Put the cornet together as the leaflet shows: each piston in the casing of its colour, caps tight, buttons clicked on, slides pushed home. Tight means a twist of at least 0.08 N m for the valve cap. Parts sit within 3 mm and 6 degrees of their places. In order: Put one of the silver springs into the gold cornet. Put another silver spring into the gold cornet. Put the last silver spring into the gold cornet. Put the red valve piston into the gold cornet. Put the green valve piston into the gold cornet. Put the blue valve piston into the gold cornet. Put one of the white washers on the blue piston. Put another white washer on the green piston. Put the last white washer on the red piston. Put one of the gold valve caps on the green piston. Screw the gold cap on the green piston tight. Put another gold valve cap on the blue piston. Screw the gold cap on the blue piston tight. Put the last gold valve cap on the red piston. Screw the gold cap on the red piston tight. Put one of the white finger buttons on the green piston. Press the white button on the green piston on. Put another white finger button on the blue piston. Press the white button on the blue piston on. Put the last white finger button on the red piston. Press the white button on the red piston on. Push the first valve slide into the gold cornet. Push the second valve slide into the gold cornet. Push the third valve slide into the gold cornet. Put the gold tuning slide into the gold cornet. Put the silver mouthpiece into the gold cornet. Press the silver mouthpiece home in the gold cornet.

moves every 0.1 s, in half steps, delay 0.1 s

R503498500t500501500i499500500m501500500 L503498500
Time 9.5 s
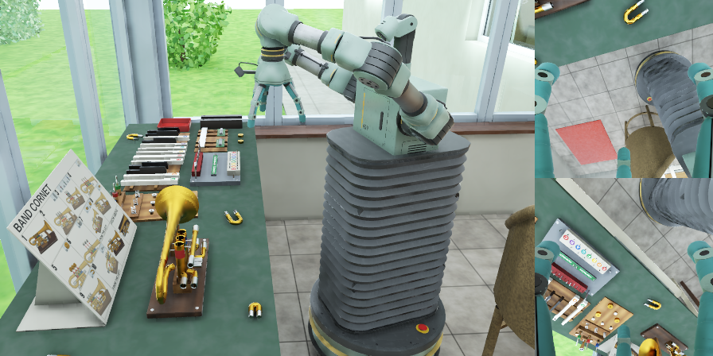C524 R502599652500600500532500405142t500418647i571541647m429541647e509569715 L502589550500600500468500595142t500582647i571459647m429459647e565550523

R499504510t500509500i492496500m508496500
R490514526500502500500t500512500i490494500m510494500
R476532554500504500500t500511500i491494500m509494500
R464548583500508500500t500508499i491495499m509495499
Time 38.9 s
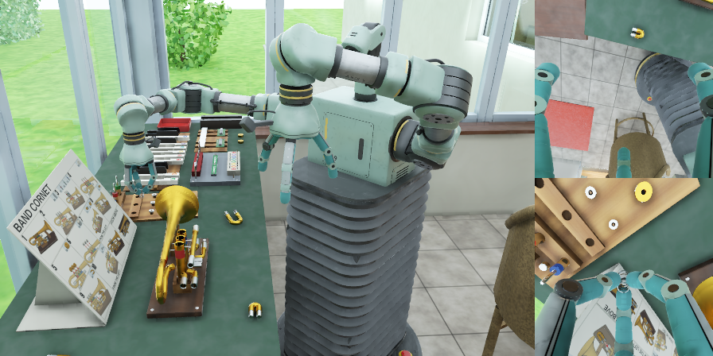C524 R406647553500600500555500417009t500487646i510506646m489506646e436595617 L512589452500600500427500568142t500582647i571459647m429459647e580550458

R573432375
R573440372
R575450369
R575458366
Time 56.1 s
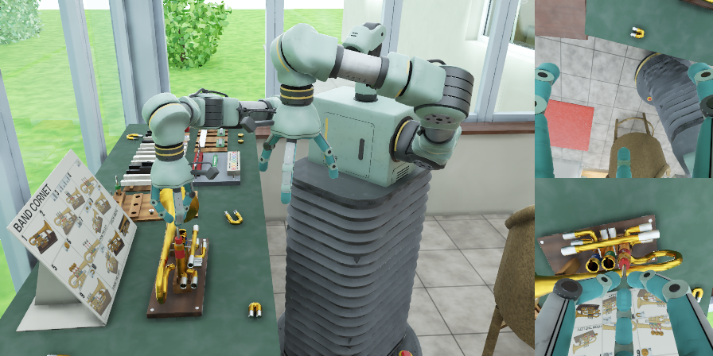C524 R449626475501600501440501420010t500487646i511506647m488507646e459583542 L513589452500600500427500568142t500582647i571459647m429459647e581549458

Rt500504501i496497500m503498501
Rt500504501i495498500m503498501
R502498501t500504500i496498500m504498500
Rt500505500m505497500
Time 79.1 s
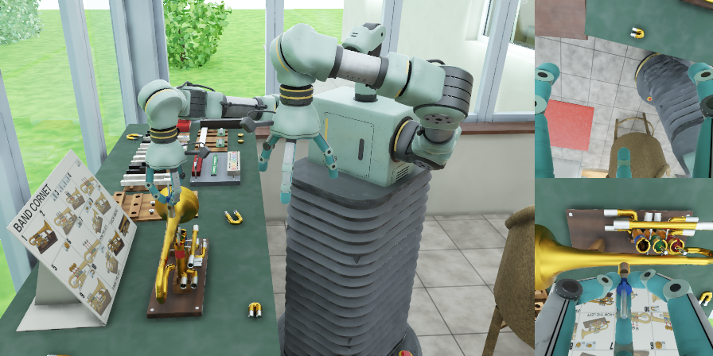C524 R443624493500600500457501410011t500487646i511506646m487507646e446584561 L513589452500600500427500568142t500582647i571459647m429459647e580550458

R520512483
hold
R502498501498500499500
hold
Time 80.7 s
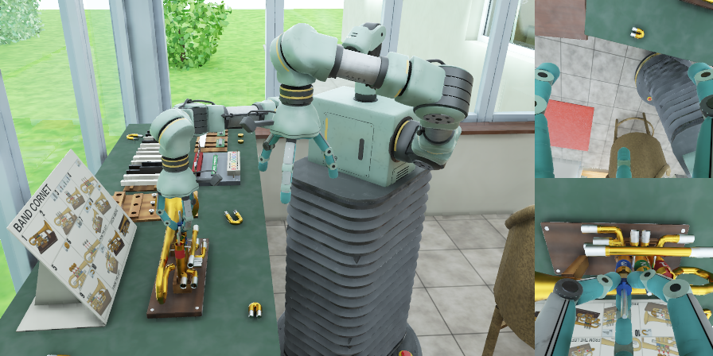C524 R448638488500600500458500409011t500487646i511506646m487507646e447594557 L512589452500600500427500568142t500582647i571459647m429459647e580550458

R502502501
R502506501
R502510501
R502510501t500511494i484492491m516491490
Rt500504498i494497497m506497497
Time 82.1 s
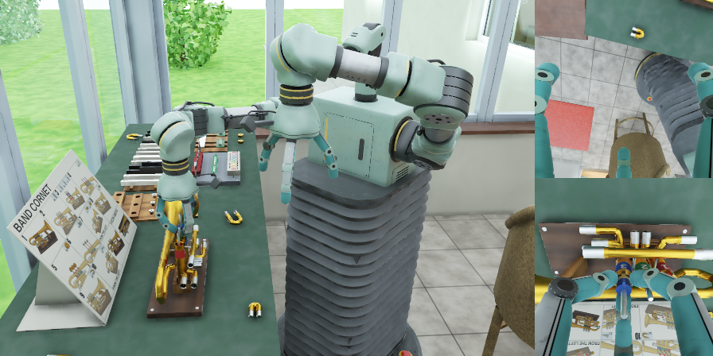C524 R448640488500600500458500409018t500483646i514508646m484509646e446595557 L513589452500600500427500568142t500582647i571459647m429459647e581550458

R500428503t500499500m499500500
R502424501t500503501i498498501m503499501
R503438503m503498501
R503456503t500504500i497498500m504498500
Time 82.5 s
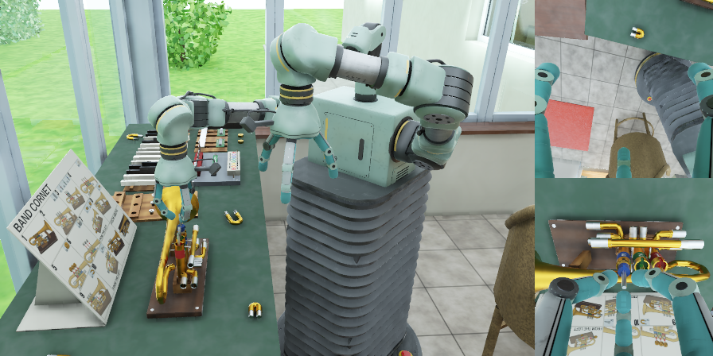C524 R448629488500600500457500410018t500484647i515509646m485508647e447589557 L513589452500600500427500568142t500582647i571459647m429459647e581549458

R502476501t500505500i495498500m505497500
Rt500505500i495498500m505497500
Rt500505500i496498500m505497500
Rt500505500i496497500m505497500
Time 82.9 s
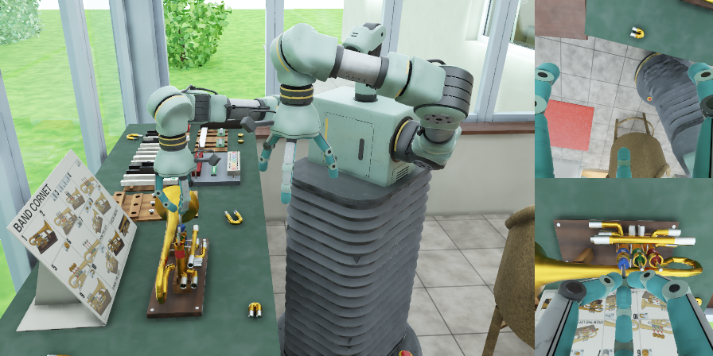C524 R448625488500600500458500409006t500490647i510506647m490506647e449585556 L513589452500600500427500568142t500582647i571459647m429459647e581550458

Rt500505500i496497500m505497500
Ri496497500
Rt500502499i498499499m503498498
Rt500506497i494496497m508495496
hold
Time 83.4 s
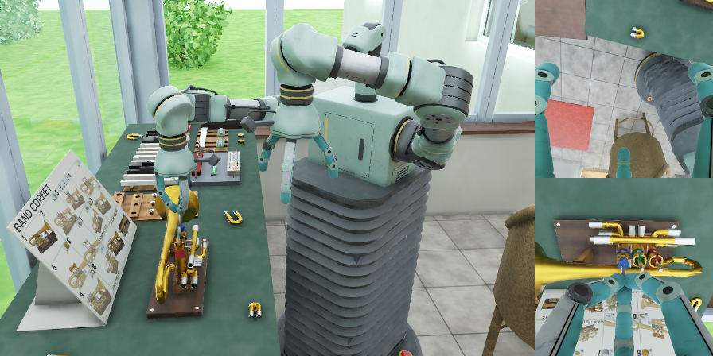C524 R448625488500600500458500409000t500493647i507504647m494504648e449585556 L513589452500600500427500568142t500582647i571459647m429459647e581550458

hold
R500498506
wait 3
R502498501m507496496
Rm506496496
Rt500505497
R503504503
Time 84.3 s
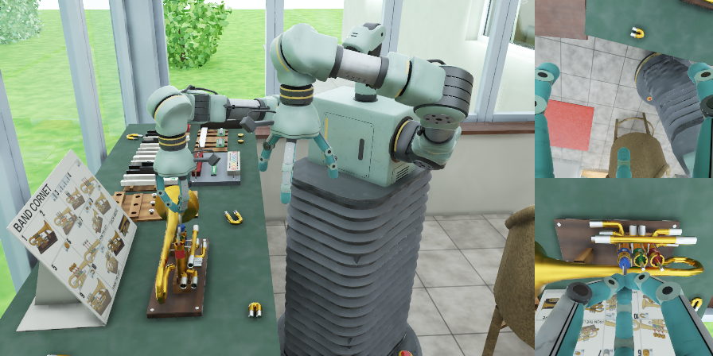C524 R447625488500600500458500409000t500493647i507504647m494504648e448585557 L513589452500600500427500568142t500582647i571459647m429459647e581550458

R503514503m506497496
R502522504
R500528503
R502530501t500504498
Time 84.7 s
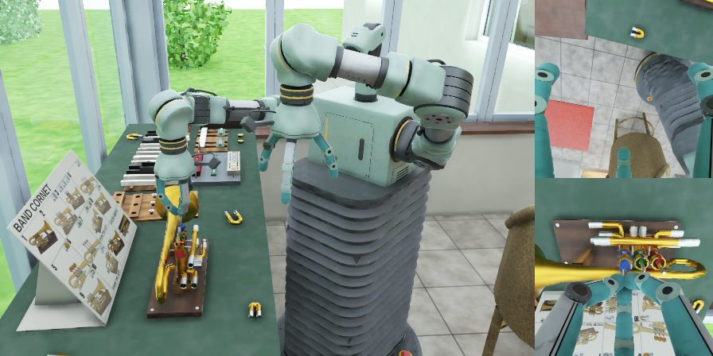C524 R448628488500600500458500409000t500493647i507504647m494504648e448586557 L513589452500600500427500568142t500582647i571459647m429459647e581550458

R502534501t500506497i493496496m508495496
R502530501
R500524503
R500516503
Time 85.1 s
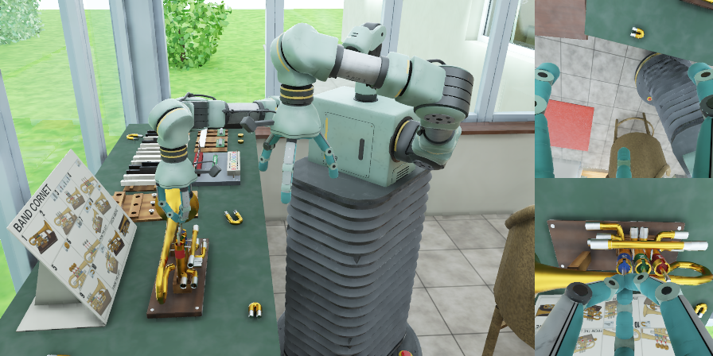C524 R448633488500600500458500409000t500494646i506503647m496504647e447590557 L513589452500600500427500568142t500582647i571459647m429459647e581550458

Rt500507497m508494495
hold
hold
R498494509500498500500t500505498i494498497m506495497
R493478517500492500500t500501499i498499499m502498499
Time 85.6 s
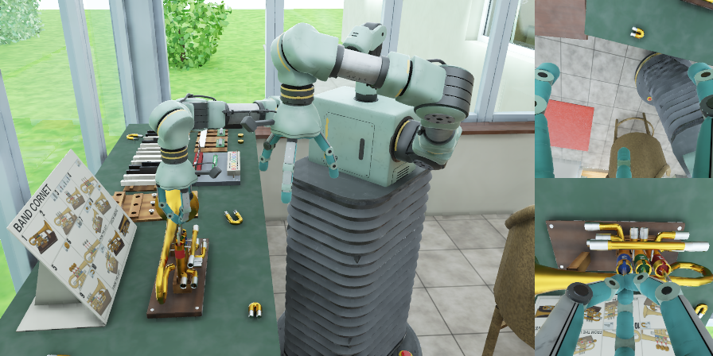C524 R448633488500600500458500409000t500495646i506503646m496504647e447591557 L513589452500600500427500568142t500582647i571459647m429459647e580550458

R477466547500474500500t500499500i501500500m499500500
R462456579500454500500t500492500i506504500m492504500
R447450611500434500500t500486499i511507499m487507499
R439452630500422500500m488506499
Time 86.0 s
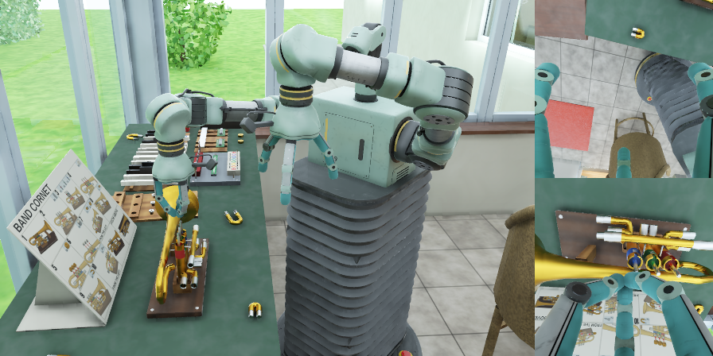C524 R444629494500600500469500405001t500492647i509504647m494505647e444587563 L512589451500600500427500568142t500582647i571459647m429459647e580550458

R434460639500414500500t500492500i507504500
R433474643500412500500
R432498640502408501500m498500500
R435522637502406501500
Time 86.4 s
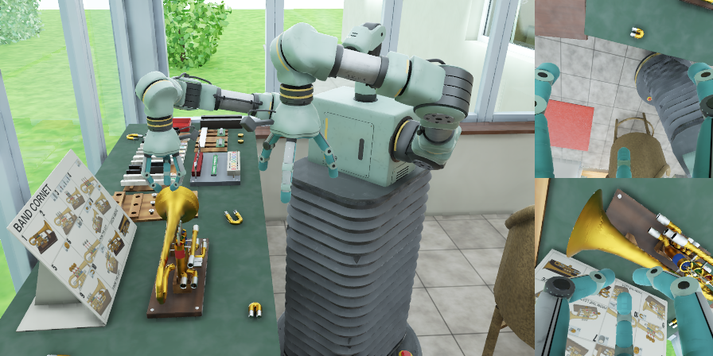C524 R434623516500600499515499401025t500480646i518510646m483511646e439581584 L513589452500600500427500568142t500582647i571459647m429459647e581550458

R439548630502404501500
R443568623501404498500
R445588614500406500500
R449602607502408501500
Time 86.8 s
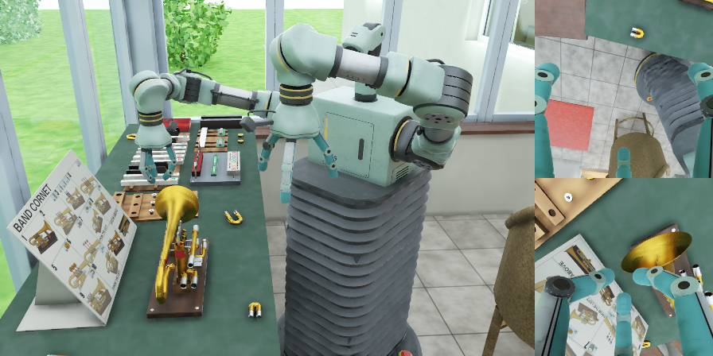C524 R423629538500600499563500423026t500479647i518510646m482510646e436584606 L512589452500600500427500568142t500582647i571459647m429459647e580550458

R451610604502410501500
R454610601502414501500
R456604595500418500500
R460596588500426500500
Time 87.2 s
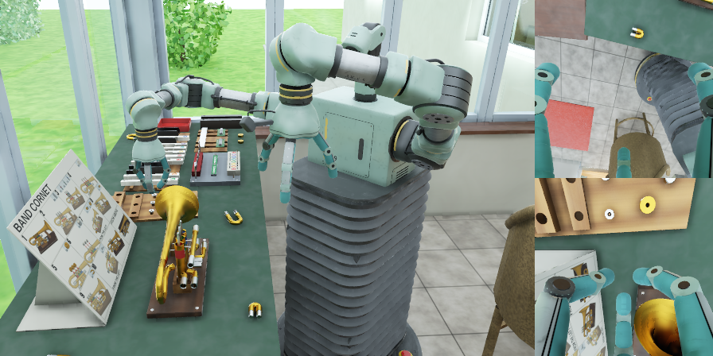C524 R414647555500600500593500464026t500479647i518510646m482510646e437592622 L512589452500600500427500568142t500582647i571459647m429459647e580550458

R468578570500440500500
R478556552499454502500
R488532529500472503500
R495512514
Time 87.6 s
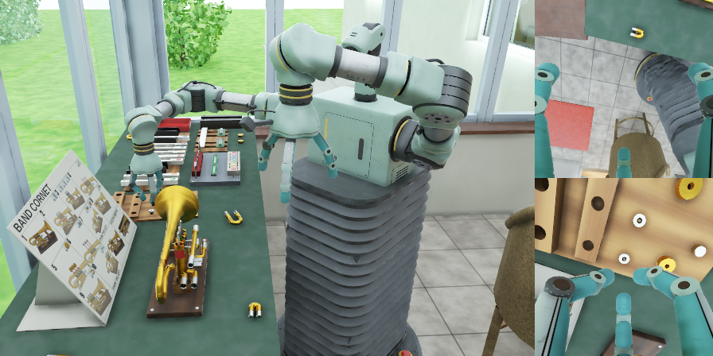C524 R408662568501600500600499501026t500479647i518510646m482510646e439598631 L512589452500600500427500568142t500582647i571459647m429459647e580550458

hold
R502496501500500500500
hold
hold
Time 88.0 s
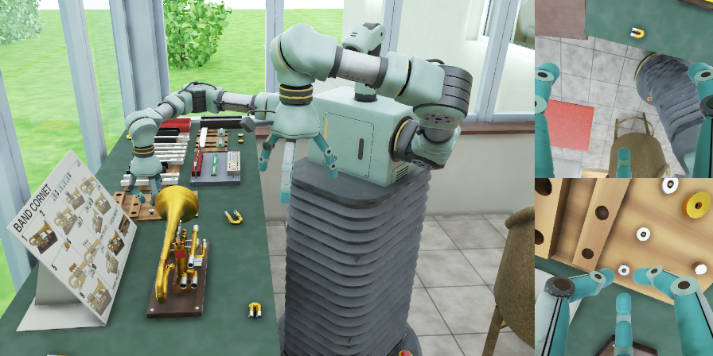C524 R407664570500600500600500507026t500479647i518510646m482510646e440599632 L512589452500600500427500568142t500582647i571459647m429459647e580550458

R503510500
R503524500
R504534498
R504536501t500505500i497499500m503498500
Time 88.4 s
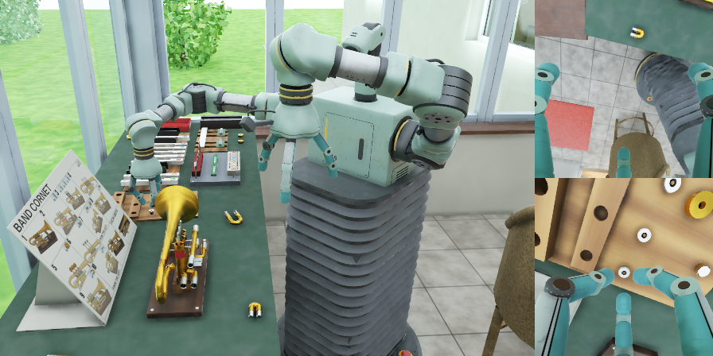C524 R407666570500600500600500507026t500479647i518510646m482510646e440600632 L512589452500600500427500568142t500582647i571459647m429459647e580550458

R503536500i496498500m504498500
R504532501t500505500i496498500m504498500
R503522500t500505500i496498500m504498500
Rt500505500i496498500m504498500
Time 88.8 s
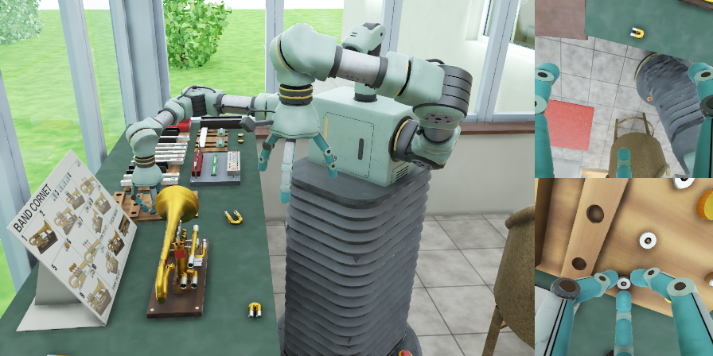C524 R407672570500600500600500507018t500484647i515508646m485509647e439602632 L512589452500600500427500568142t500582647i571459647m429459647e580550458

Rt500505500i496498500m504498500
Rt500501500i498499500m502499500
Rt500503498i496498498m504497498
Rt500506497i493496496m508495496
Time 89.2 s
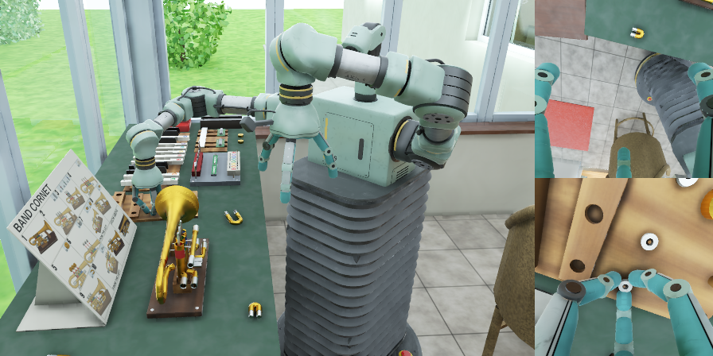C524 R407673570500600500600500507012t500488647i513507647m487508647e439603632 L512589452500600500427500568142t500582647i571459647m429459647e580550458

Rt500506497
Rm507496496
hold
hold
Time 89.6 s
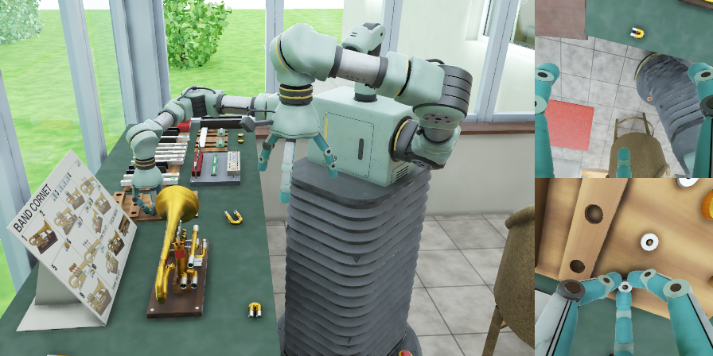C524 R407674570500600500600500507010t500489646i512507646m488507647e439603632 L512589452500600500427500568142t500582647i571459647m429459647e580550458

Ri494497497
hold
R504496498
hold
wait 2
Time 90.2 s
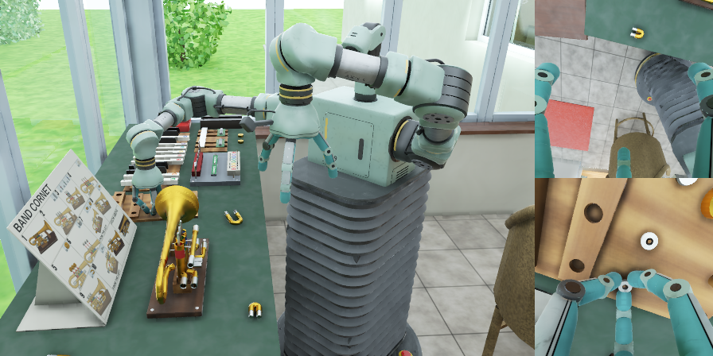C524 R407674570500600500600500507010t500488647i512506646m488507647e439603632 L512589452500600500427500568142t500582647i571459647m429459647e580550458

R504476498
R507454492
R514422478
R522398460
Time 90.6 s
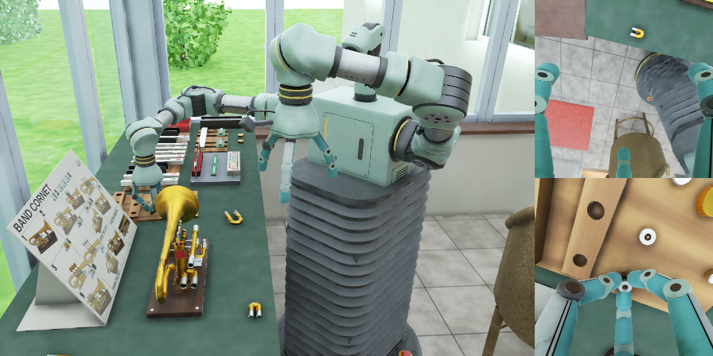C524 R407670569500600500600500507010t500489646i512506646m488507647e439602632 L512589452500600500427500568142t500582647i571459647m429459647e580550458

R530376444
R537364431
R545362419i493498497
R551372406
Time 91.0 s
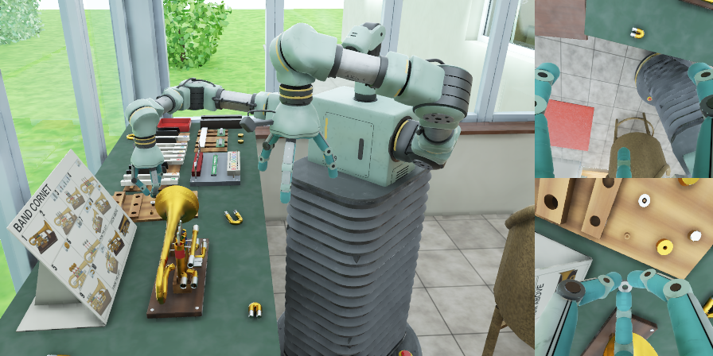C524 R412650560500600500600500507010t500489646i512506646m488507647e438595627 L512589452500600500427500568142t500582647i571459647m429459647e580550458

R558390391
R565412378
R570434367
R575454361
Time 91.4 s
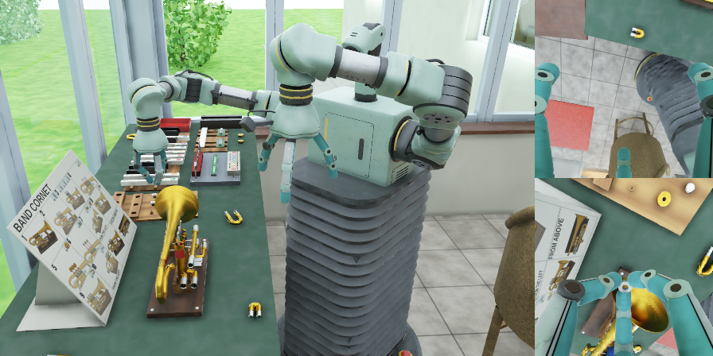C524 R421633541500600500600500506010t500489646i512507646m487507647e437585612 L512589452500600500427500568142t500582647i571459647m429459647e580550458

R576472356
R577486355
R577494355
R577496355
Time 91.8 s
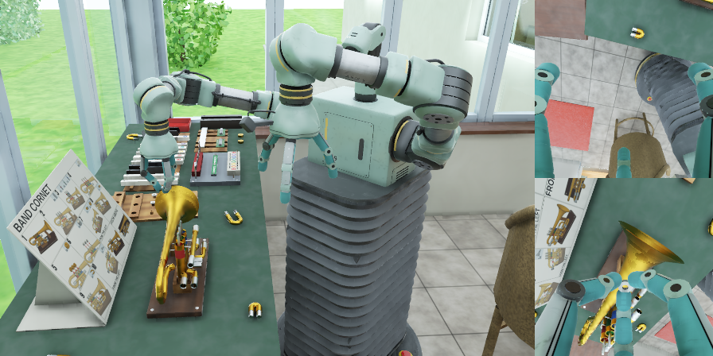C524 R433628518500600500600500507010t500489646i512507646m487507647e438580590 L512589452500600500427500568142t500582647i571459647m429459647e580550458

R575498361
R568498371
R553508400
R538514432
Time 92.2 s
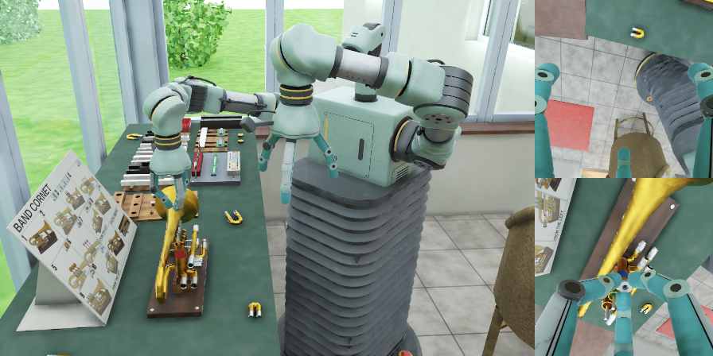C524 R444628494500600501600500506010t500489646i512507646m487507647e445579567 L512589452500600500427500568142t500582647i571459647m429459647e580550458

R519514466
hold
hold
R503498503
